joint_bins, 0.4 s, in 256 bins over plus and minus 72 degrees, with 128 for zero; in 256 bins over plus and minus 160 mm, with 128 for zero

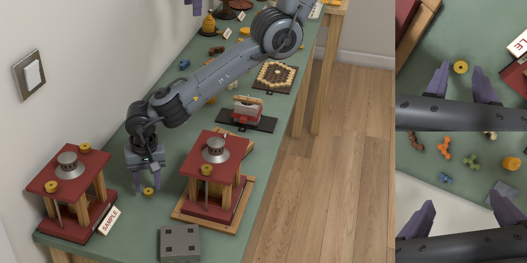R joints -35 0 9 136 24 -102 -31, 218 -326 268, 0 0 -100, 0 100 0, 94. L joints 23 4 -5 42 -14 -64 -80, 512 245 42, 0 0 -100, 99 -11 0, 40. Torso joints 788. Base. Camera 639 1112 869, -23 -76 -60, -96 29 0

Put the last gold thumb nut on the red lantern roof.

128 128 128 128 128 128 128 255 129 128 128 127 129 128 128 108 128 128 128 128
